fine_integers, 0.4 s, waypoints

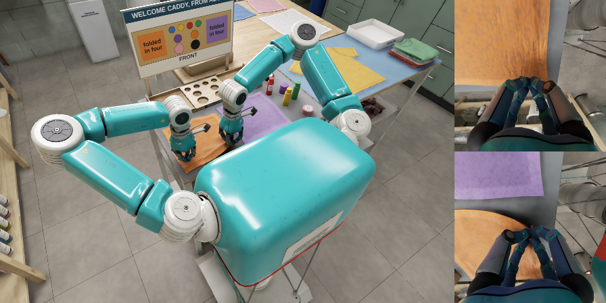R 316 -29 43, 0 0 -100, -65 76 0, 2, tips 0 -8 123, 11 0 124, 0 7 124, -11 0 123. L 327 148 42, -1 -1 -100, -75 -66 1, 7, tips 0 8 126, 7 0 124, 0 -13 123, -6 0 125. Base. Camera -200 326 747, 52 -35 -78, -53 -85 2
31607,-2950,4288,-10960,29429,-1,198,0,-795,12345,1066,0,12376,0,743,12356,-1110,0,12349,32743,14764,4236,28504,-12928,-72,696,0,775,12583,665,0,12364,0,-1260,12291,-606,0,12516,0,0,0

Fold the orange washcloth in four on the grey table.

31583,-2915,4304,-10956,29430,4,0,0,2533,9392,-3236,0,7717,0,-3293,7708,3200,0,7794,32743,14764,4436,28578,-12703,-101,354,0,535,12371,400,0,12587,0,-1392,12300,-571,0,12318,-32,0,0
